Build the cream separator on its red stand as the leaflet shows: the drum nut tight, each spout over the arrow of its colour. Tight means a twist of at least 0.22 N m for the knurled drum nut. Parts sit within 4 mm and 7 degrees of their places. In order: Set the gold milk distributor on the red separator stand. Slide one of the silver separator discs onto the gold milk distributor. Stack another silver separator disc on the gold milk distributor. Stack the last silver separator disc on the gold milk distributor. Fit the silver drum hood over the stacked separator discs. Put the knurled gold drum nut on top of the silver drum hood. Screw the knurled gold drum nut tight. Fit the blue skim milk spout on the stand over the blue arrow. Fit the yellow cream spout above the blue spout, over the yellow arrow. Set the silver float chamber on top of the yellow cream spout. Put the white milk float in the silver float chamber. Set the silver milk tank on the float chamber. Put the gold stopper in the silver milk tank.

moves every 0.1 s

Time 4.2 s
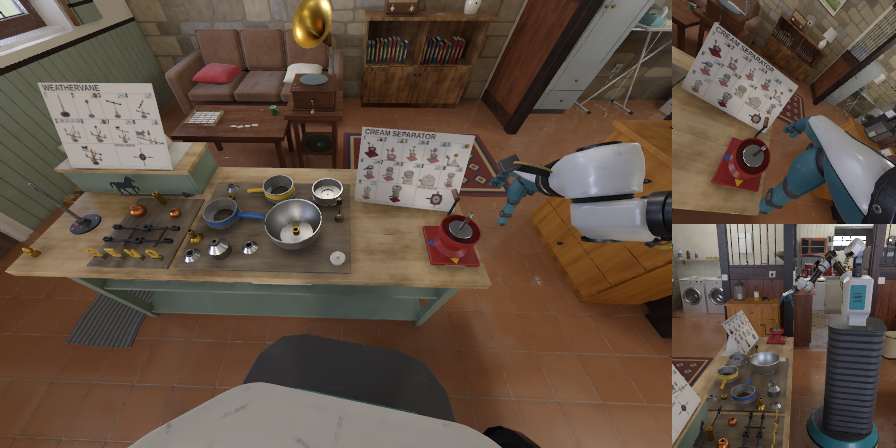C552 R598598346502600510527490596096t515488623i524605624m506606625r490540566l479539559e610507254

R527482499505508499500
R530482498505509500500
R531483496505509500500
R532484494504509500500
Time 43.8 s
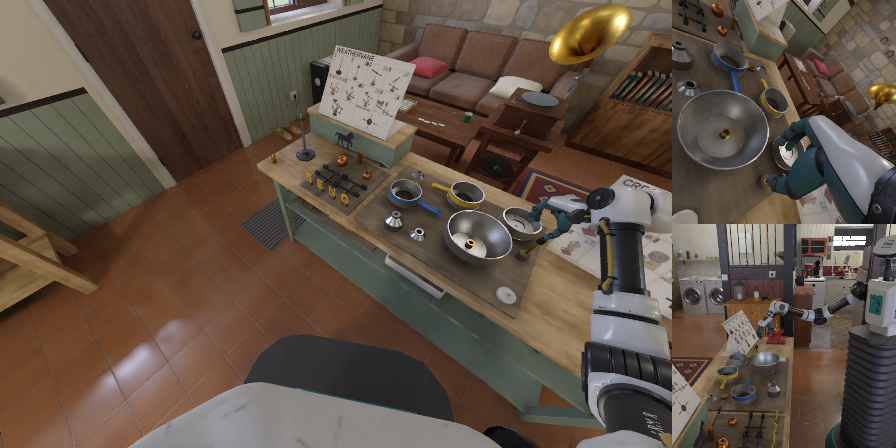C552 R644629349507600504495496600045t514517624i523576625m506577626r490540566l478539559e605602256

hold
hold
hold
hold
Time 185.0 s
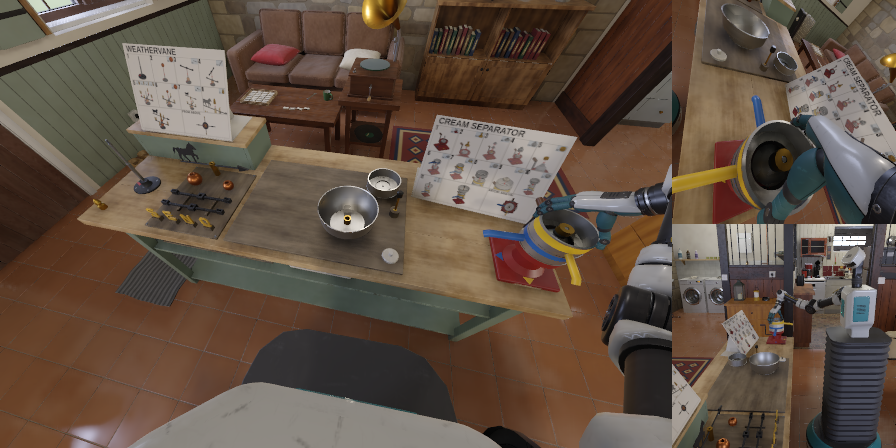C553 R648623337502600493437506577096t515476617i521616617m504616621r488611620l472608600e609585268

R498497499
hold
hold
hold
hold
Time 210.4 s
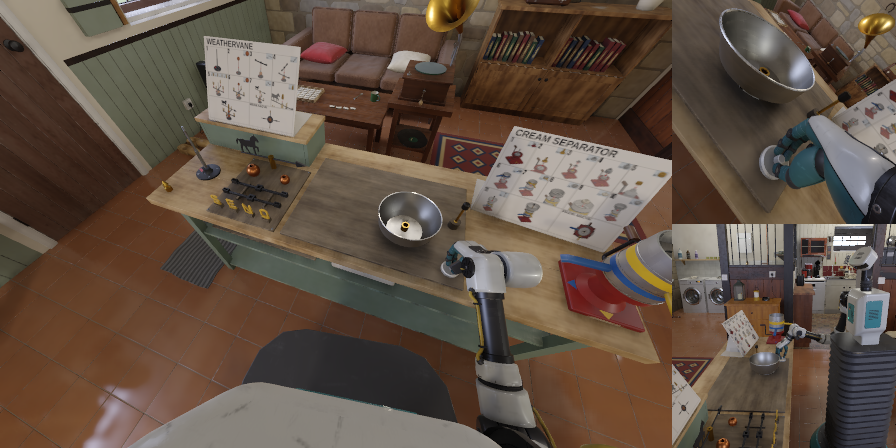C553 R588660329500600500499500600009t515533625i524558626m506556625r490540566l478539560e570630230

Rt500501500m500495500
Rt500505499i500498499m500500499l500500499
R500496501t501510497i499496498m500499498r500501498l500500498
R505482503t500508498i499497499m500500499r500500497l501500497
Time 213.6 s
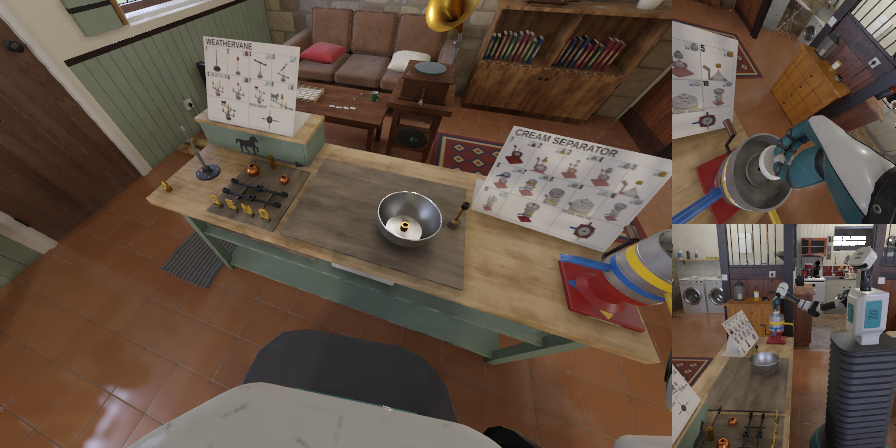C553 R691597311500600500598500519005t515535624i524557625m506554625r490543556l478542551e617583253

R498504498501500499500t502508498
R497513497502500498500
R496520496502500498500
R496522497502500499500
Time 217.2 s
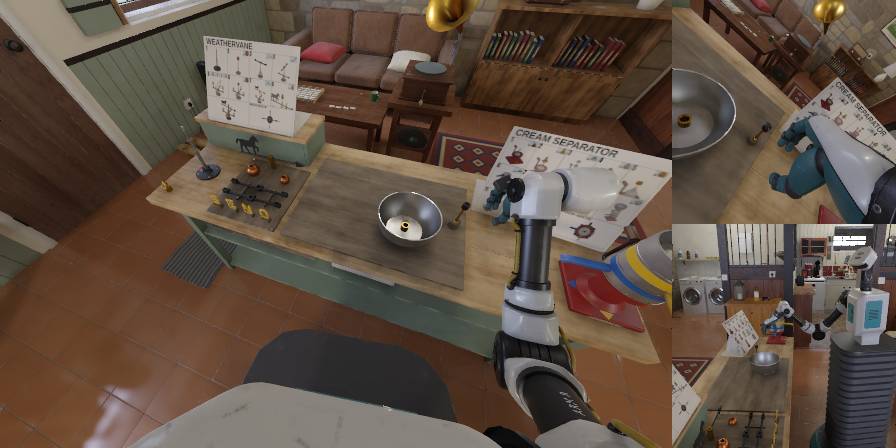C553 R602619348500600501520499598041t514519624i523575626m506575625r490540566l478539560e582617261

R450511520499481500500
R450511520500481500500
R450511520500481500500
R451510520500480500500
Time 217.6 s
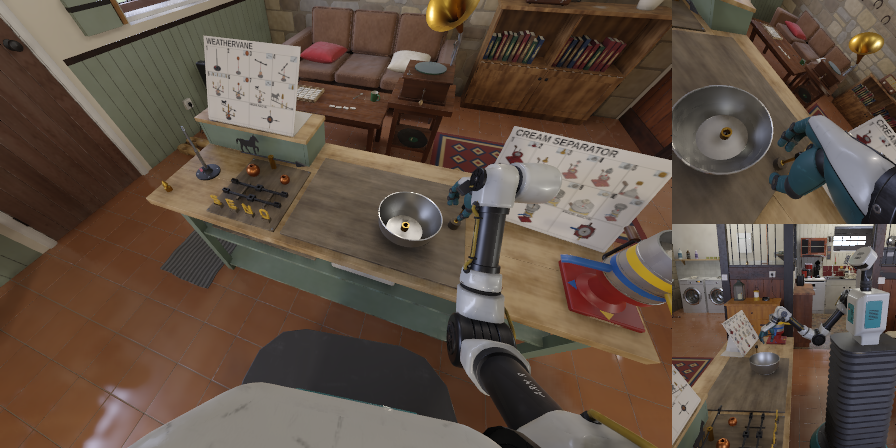C553 R582625357500600500493500600041t514519624i523575626m506575625r490540566l478539560e565620270

R451510520500480500500
R452513519500481500500
R453516518500482500500
R462521514500488500500
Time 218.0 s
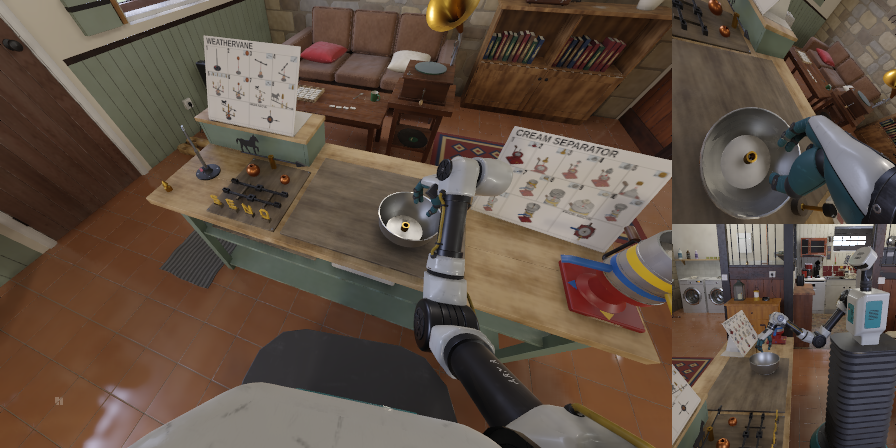C553 R563631364500600499467501594041t514519624i523575626m506575625r490540566l478539560e550618276

R473523510501495500500
R486516505
R494505501
R499499499500500500500
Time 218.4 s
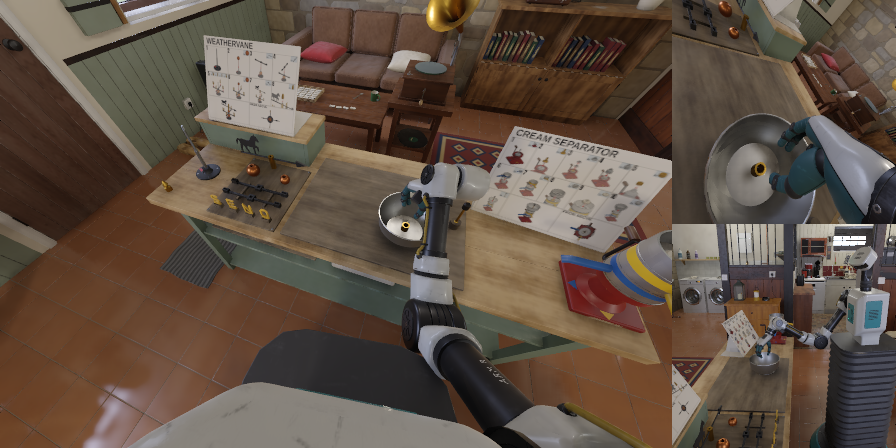C553 R558637367500600500465500594041t514519624i523575626m506575625r490540566l478539560e545618276

hold
hold
hold
R500510500
R501522499
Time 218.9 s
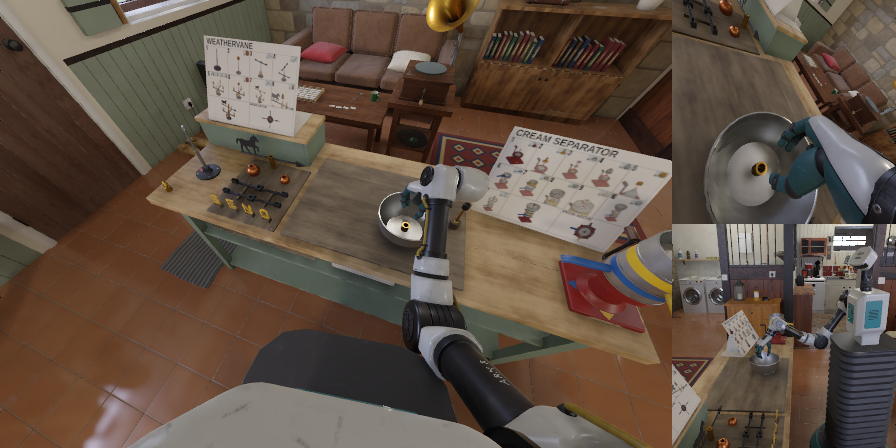C553 R558640367500600500465500594041t514519624i523575626m506575625r490540566l478539560e545618276

R501531499
R500531499501500500500
R499529499
R499525499
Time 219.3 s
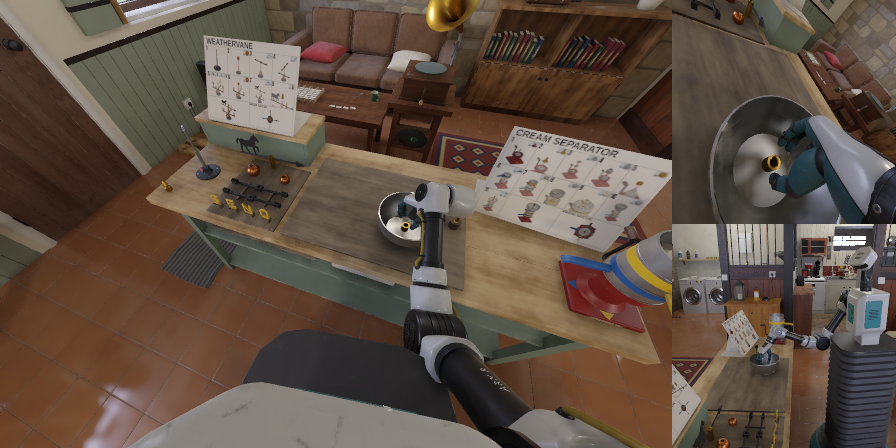C553 R558653367500600500464500593041t514519624i523575626m506575625r490540566l478539560e545621272

R499519500
R499514499
R499507499
hold
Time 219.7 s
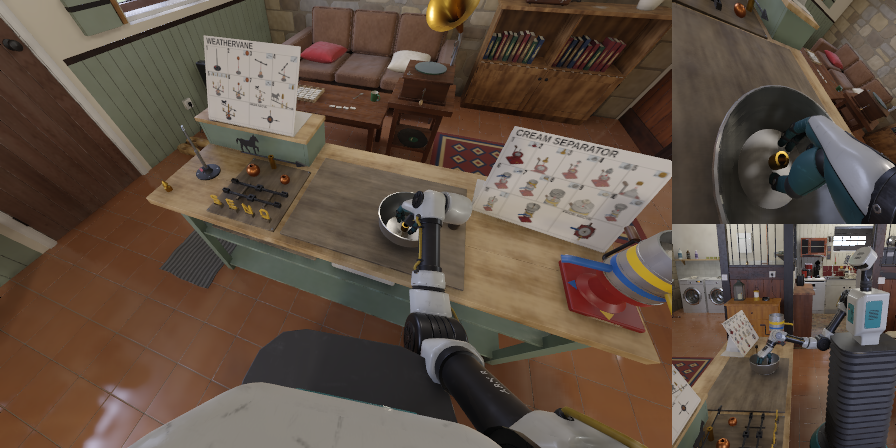C553 R558658367500600500465500594041t514519624i523575626m506575625r490540566l478539560e545622270

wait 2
R500499499t501505500i500494500m500495500
hold
Rt500505500i500494500m500495500
R499499500t500504500i500494500m500495500
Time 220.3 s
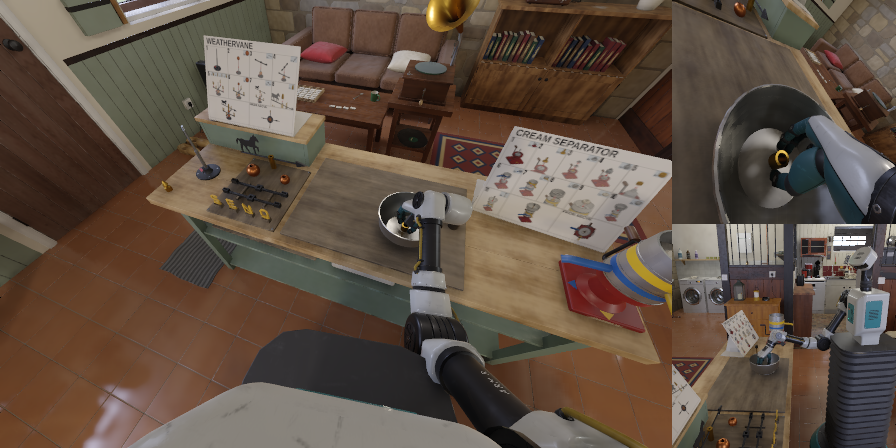C553 R559659367500600500465500594031t515524624i523569626m506570625r490540566l478539560e546622270

Rt500504500i500494500m500495500
Rt500504500i500494500m500495500
Rt500504500i500494499m500495500
Rt500504500i500499499m500495500
Rt500506499i499495499m500498499
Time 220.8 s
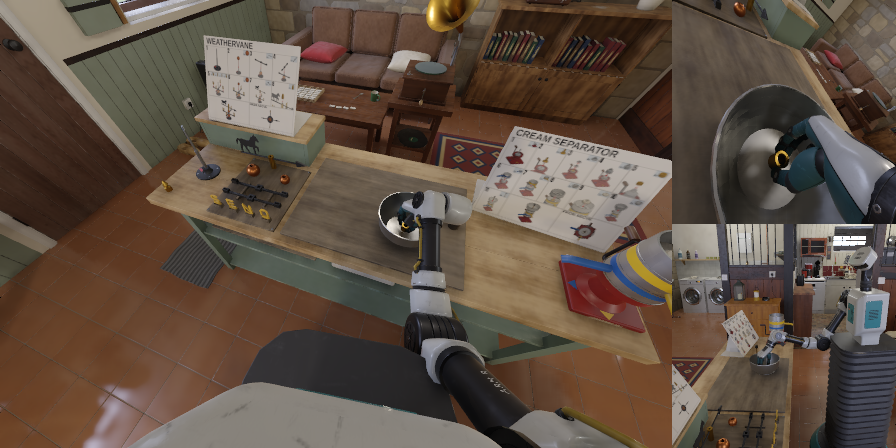C553 R559659367500600500465500594021t515527625i524563626m506563626r490540566l478539560e546622270

Rt502519494i498489497m499493496r500500498l500500498
Rt503530488i497483494m499487493r500500497l501500497
hold
R500498499500500499500t503529488i498482493m500486494r500500497l501501497
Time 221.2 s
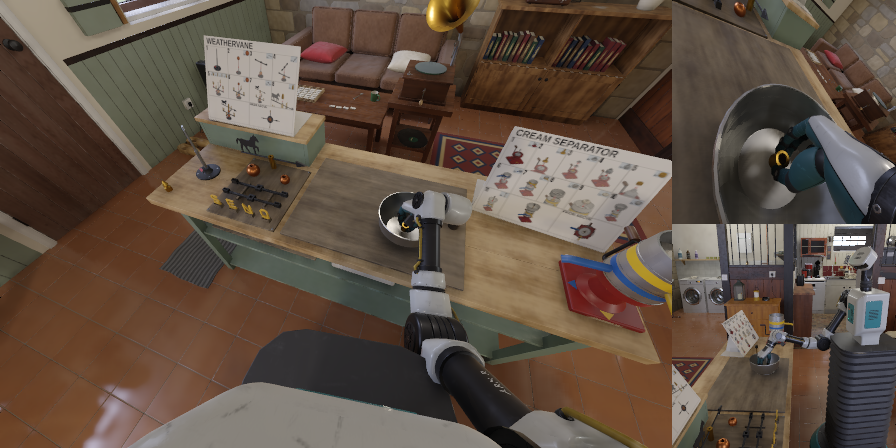C553 R559659367500600500465500594017t516530624i523562626m506563624r490540563l479540557e546622270

Rt503530488r500500497
Ri497482493m499485494l500500498
Rt503533486i496481493m499484493r500500497l500500498
Rt503533485l500500498
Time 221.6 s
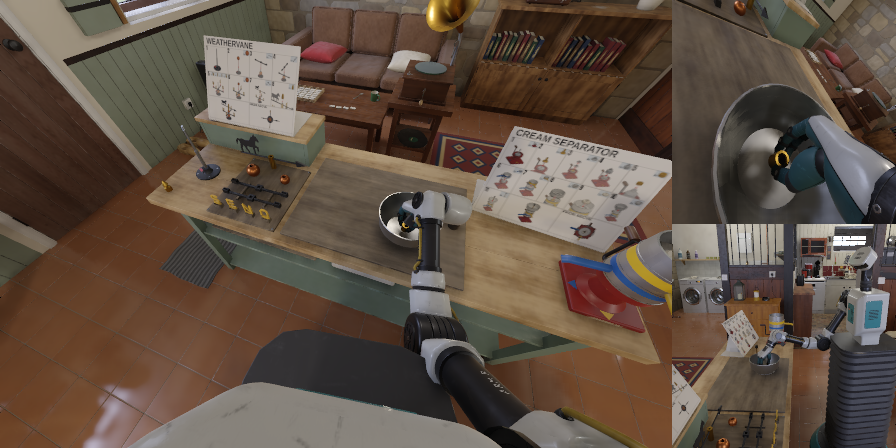C553 R559659367501600500465500594017t516530624i525561626m507562625r491540559l479540554e546622270

Rr500501497l500501498
Rl500501498
R498498499
Rr499501499l500501499
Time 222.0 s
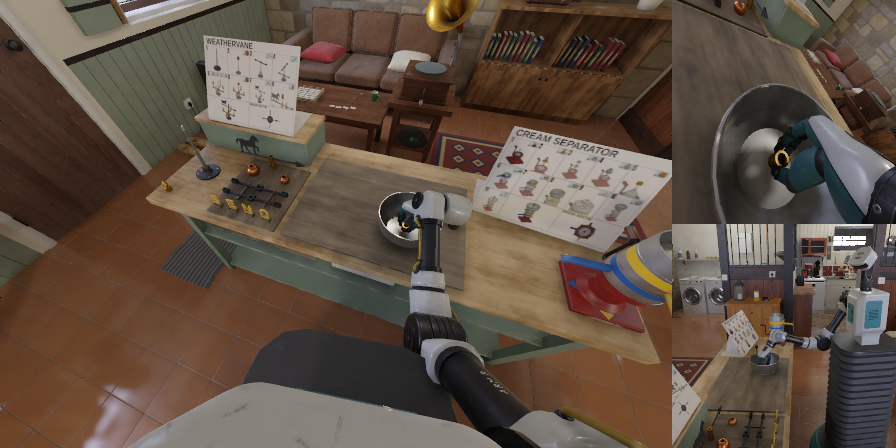C553 R559659367501600500465500594017t516530624i525561626m507562625r491541557l478541552e545622270

hold
hold
R502481497r500501499
R506465495500501501500
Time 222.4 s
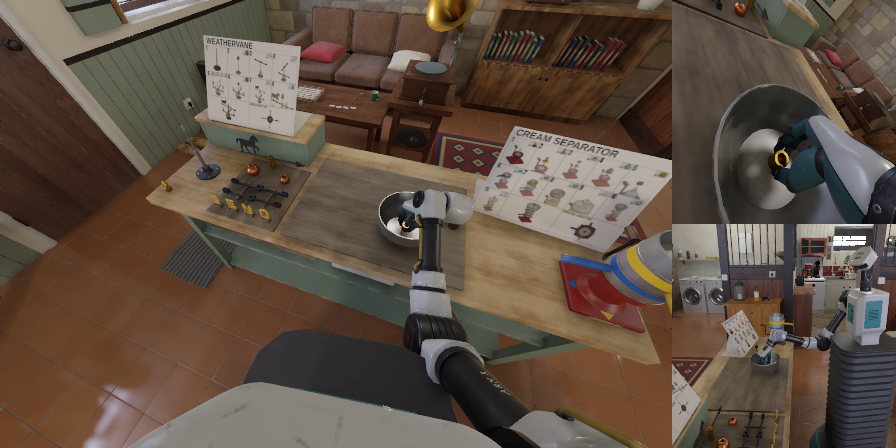C553 R559655366500600500465500594017t515530624i526561626m507563625r490542556l478542551e545622270

R519455491501505500500
R531457485500510500500
R541463481500515500500
R545468479500518500500
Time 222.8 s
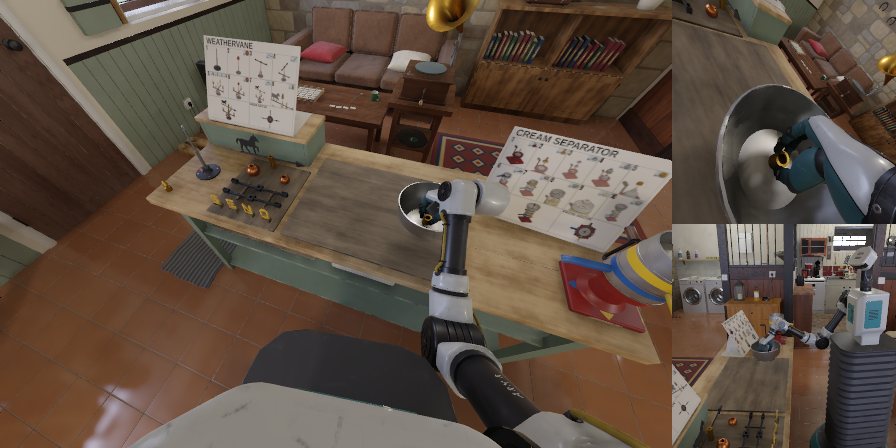C553 R573640360500600500480500598016t512531624i526560626m507563625r490543556l478542551e554622269

R545473478500519500500t508532486i495481492m498483491
R546473478500519500500
R546473478500519500500
R546473478500519500500
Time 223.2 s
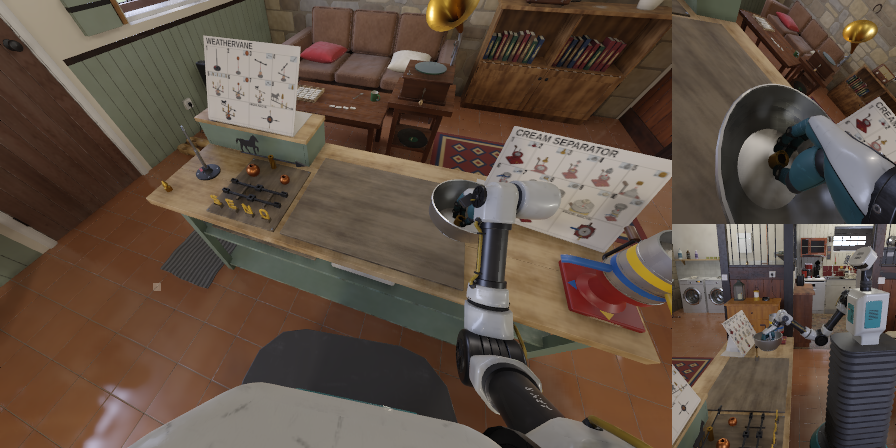C553 R592630351500600501507499600015t514531624i526560626m506562625r490543556l478542551e568622263

R545474478499519500500
R545474478499519500500t508533486m500484493
R546474478500519499500
R546474478500519499500
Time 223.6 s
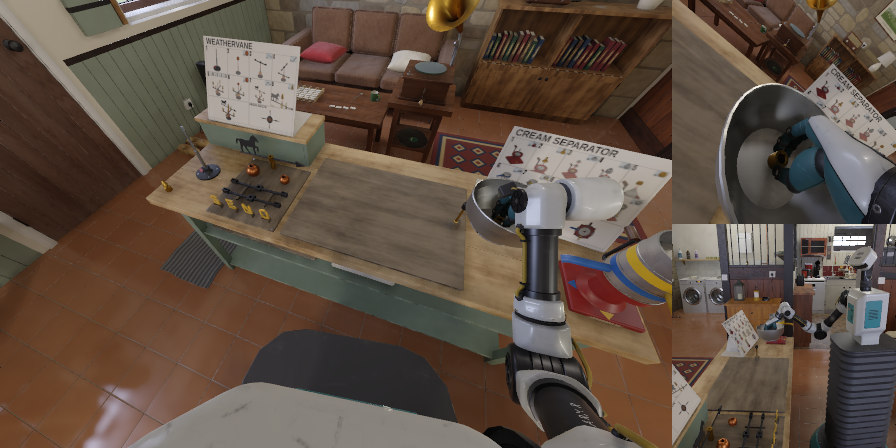C553 R611621343500600500534500594016t515531624i527560626m507562625r490543556l478542551e586617256

R545474478500519500500t508533485i494480491m498484492
R546473478500519500500
R546473478500519499500
R545473478500519499500
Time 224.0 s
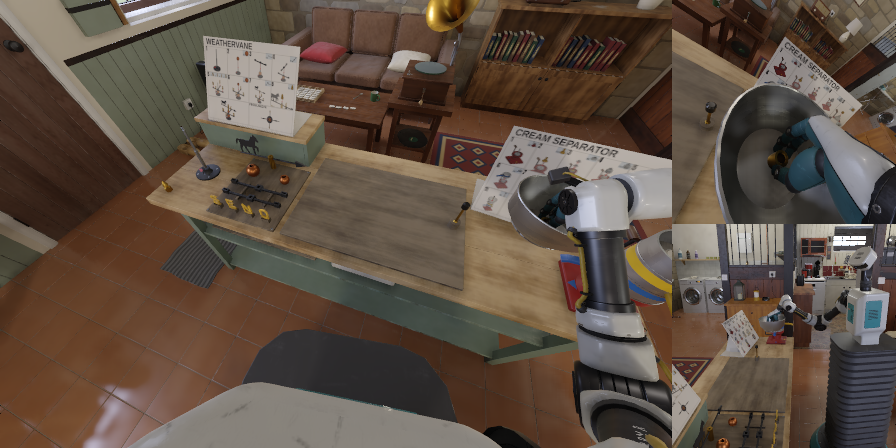C553 R630611334500600500558500582015t516530624i527561626m505560625r490543556l478542551e602607248

R545474478500519500500
R545474478500519500500
R546473478500519499500i493478490m500486493
R545473478500519499500
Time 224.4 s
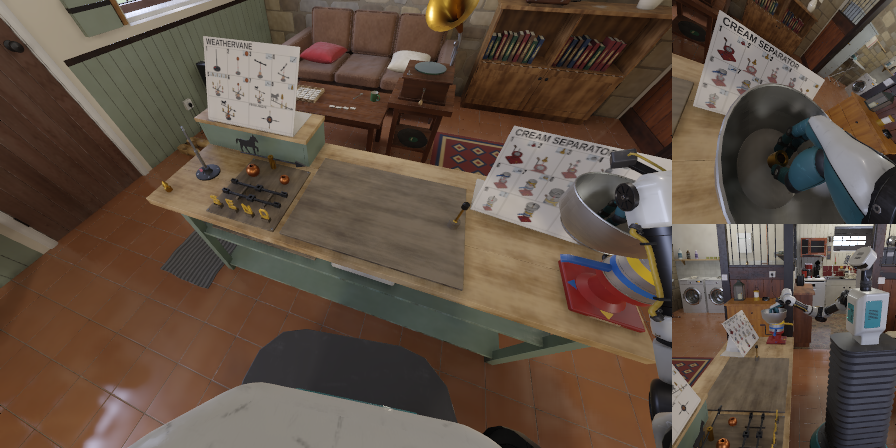C553 R650602325500600501578500563016t517530624i524562626m505560625r490543556l478542551e614594241

R545473478500519500500
R545474478500519500500i497477491m500487494
R546473478500519499500t501533485i498477491m500489494
R545473478500519499500
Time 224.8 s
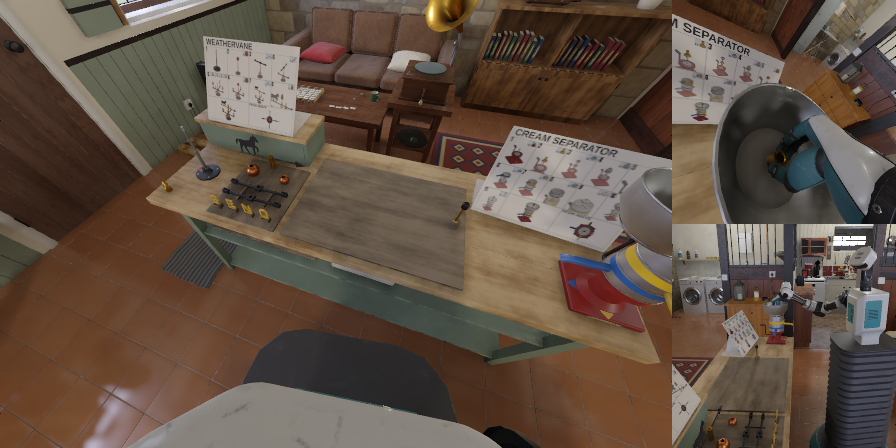C553 R669592317500600501592500540016t521531624i521563626m505559624r490543556l478542551e619585241

R545473478500519499500t498532486
R545474478500519499500
R546476477499519499500t497532486
R545481477499518499500
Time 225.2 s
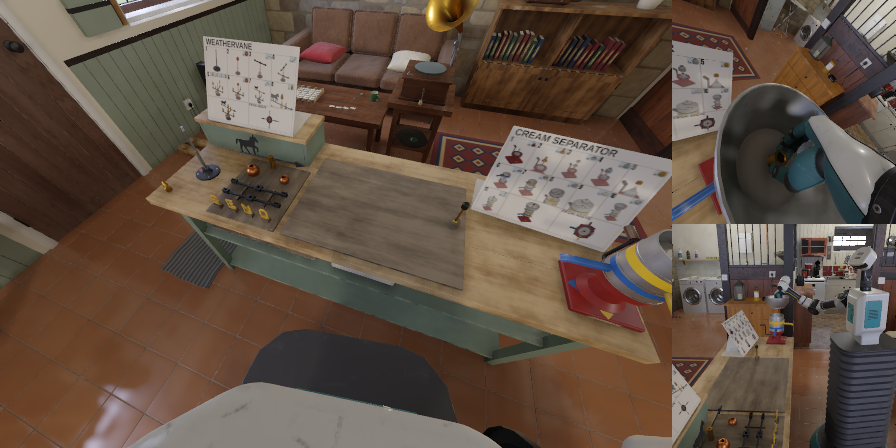C553 R689583308500600500599500513016t519531624i522563626m505560624r490543556l478542551e618579252

R540499480499514500500
R534518483500510499500
R521532489t499532486m501487493
R509533494
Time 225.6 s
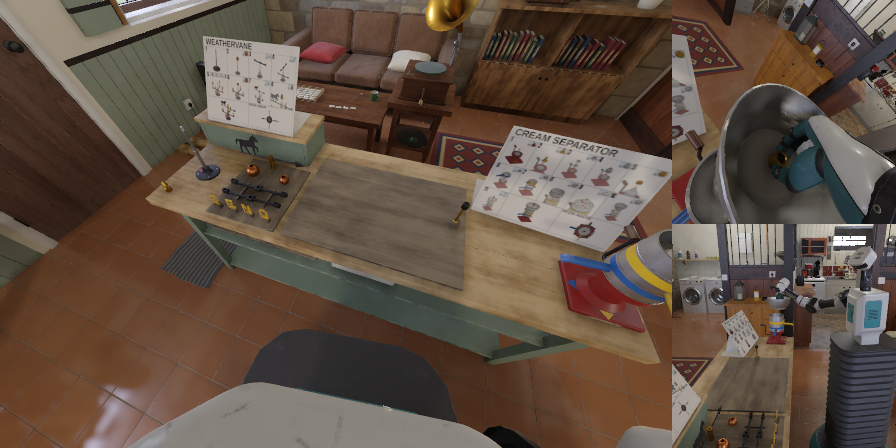C553 R701592302500600500600500501016t516531624i522563626m506561625r490543556l478542551e617576257

R500522498
R497506499500500499500
hold
Rt506532487i498479491
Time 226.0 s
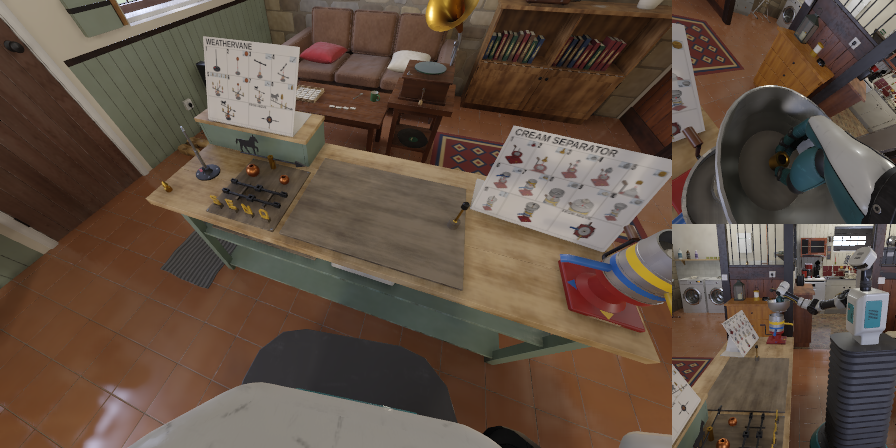C553 R701596302500600500600500501016t510531623i522561626m507562625r490543556l478542551e618579254

R498497499
R495498501t508532486m499484492
R489499506500500499500
R482501512501500497500t509533486
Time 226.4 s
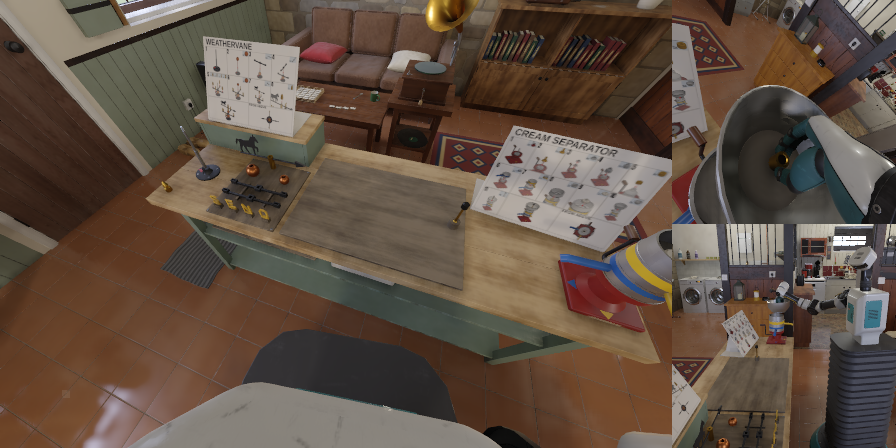C553 R699597304501600500600499501016t511530624i523561626m507562625r490543556l478542551e617580254

R477502516501500496500
R478503516501500497500
R481503514501500498500t509533486
R486502509
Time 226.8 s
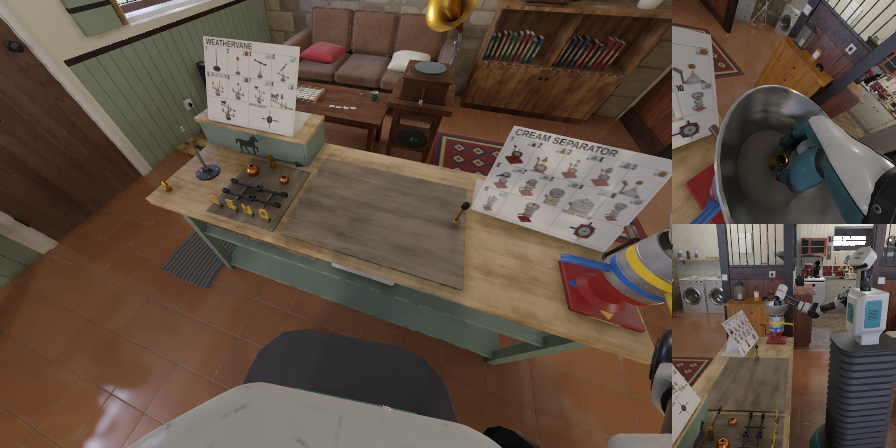C553 R692599311505600502600495501016t512530624i523561626m507562625r490543556l478542551e615585254

hold
hold
hold
hold
Rt508534486
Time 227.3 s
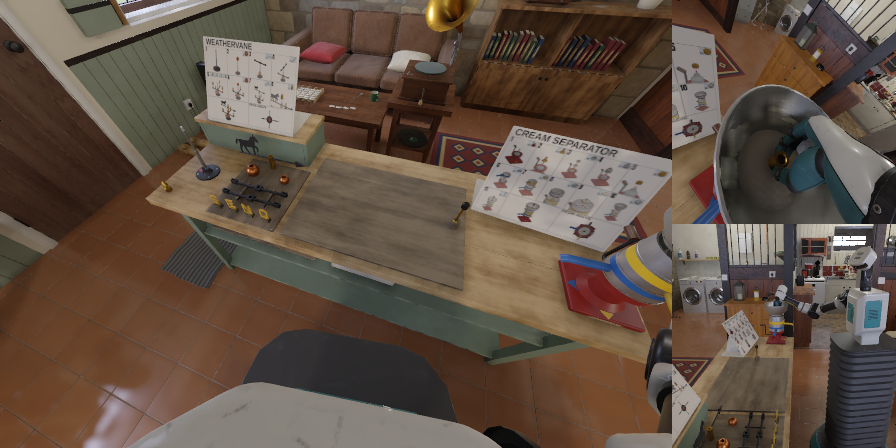C553 R691600311505600502600495501017t513530624i523561626m507562625r490543556l478542551e614586254

hold
hold
hold
hold
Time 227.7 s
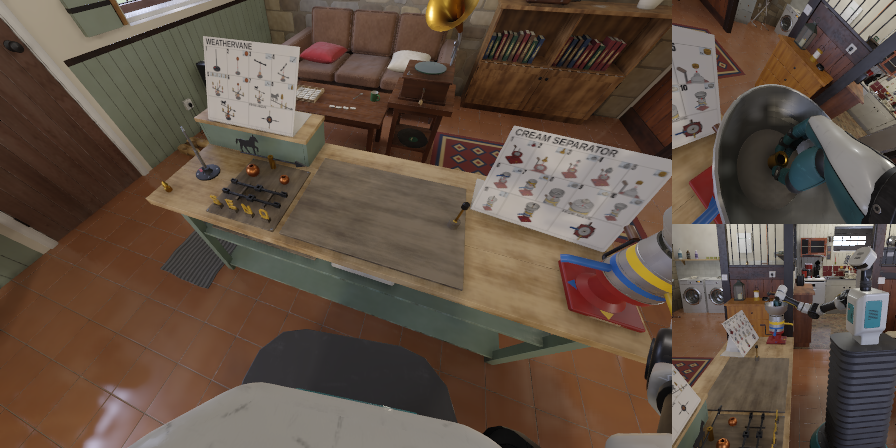C553 R691600311505600502600495501017t515530624i523561626m507561625r490543556l478542551e614586254

R498497498499500501500
R499498497498500502500
R499500498498500503500
R499502498
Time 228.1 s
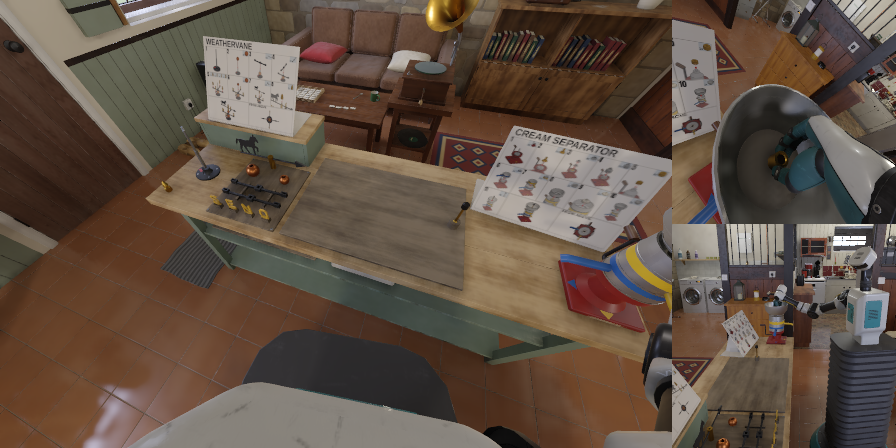C553 R691600311503600500600497501017t515530624i523561626m507561625r490543556l478542551e614586256

R498502498
R498502498
R499502499
R499502499
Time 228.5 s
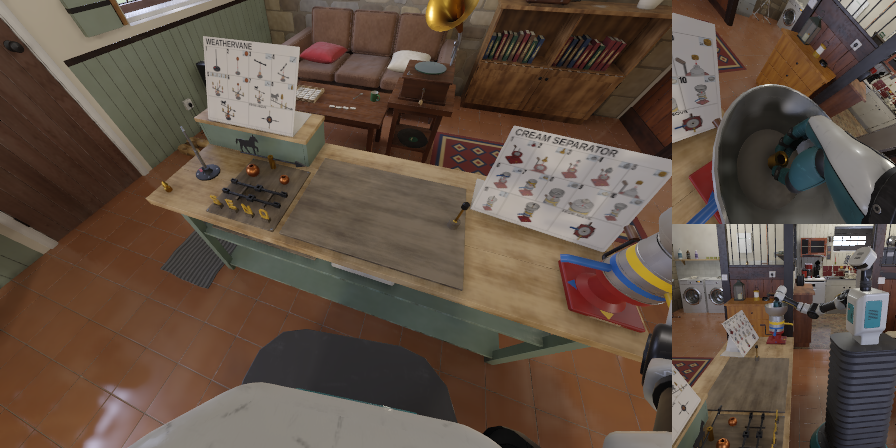C553 R691603311502600500600498501017t515530624i523561626m507561625r490543556l478542551e614586255

R498500499
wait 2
R498500499t505523492i499487495m499491496
R498499499t501506499i500497499m500498499
Rt500498500i499502500m500502500
Rt500496500i499503500m501504500
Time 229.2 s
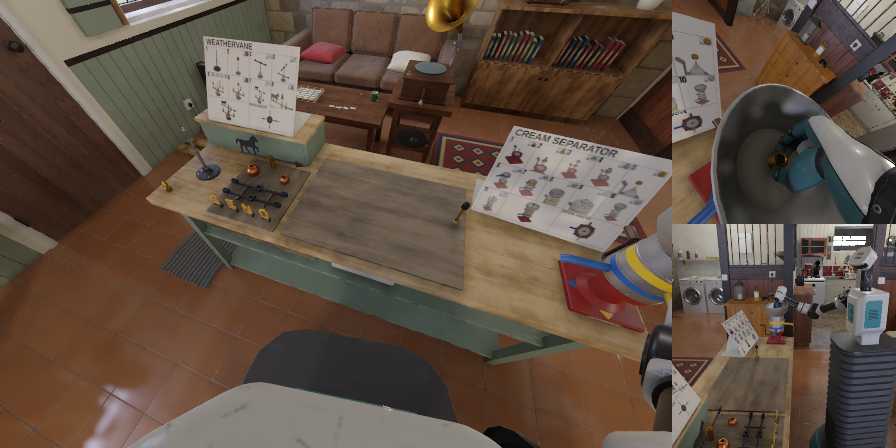C553 R691603311502600500600498501020t515528625i524563626m507562624r490543556l478542551e614586256

Rt500494499i499507499m500507500r500500501l500500501
R498496499t500489499i500513499m500514500r500500503l500498503
R498482498t500493500i500510500m499510501r500499504l501497504
R499466498i501504500m500504500r500498506l500499504
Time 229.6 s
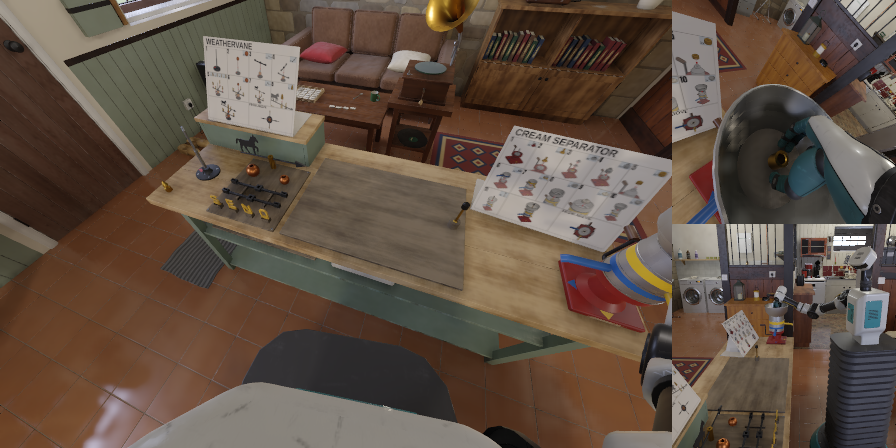C553 R691601311502600499600498501041t515519624i523575625m507575625r490542559l478540554e614586256

R499451499t500500501m500499500r500499504l500500503
R497446500t500501500m500499500r500500503l500500503
R490446505r500500502
R480453512500499500500r500500502
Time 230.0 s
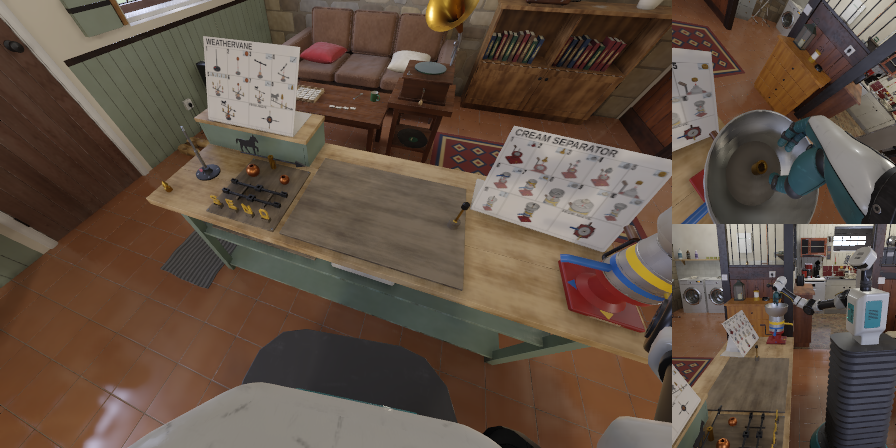C553 R690581312502600500600498501041t515519624i524575625m507574625r490541564l478540558e614577265

R468473521500496500500r500500502l501500501
R458493527500493500500
R454509529500492500500r500499501
R455515529500492500500
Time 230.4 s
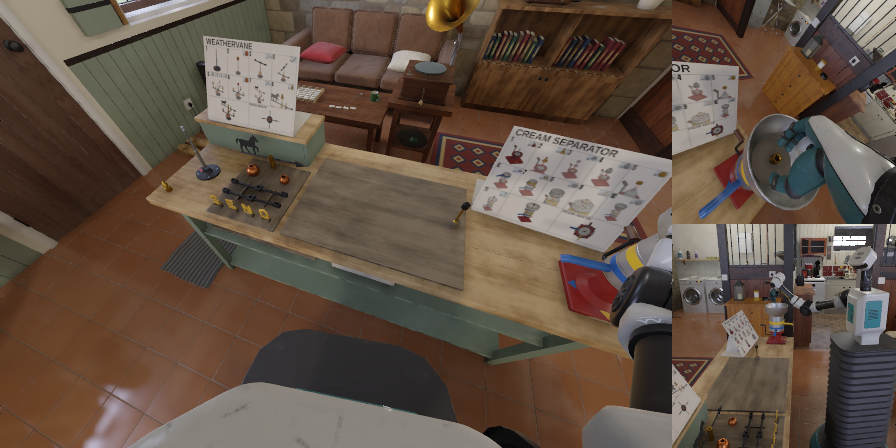C553 R675576322502600500600498509041t515519624i524575625m506574625r490541566l479540559e608579272

R456518529500492501500l500499501
R455518530500492501500
R455517529500493501500
R455517529500492501500
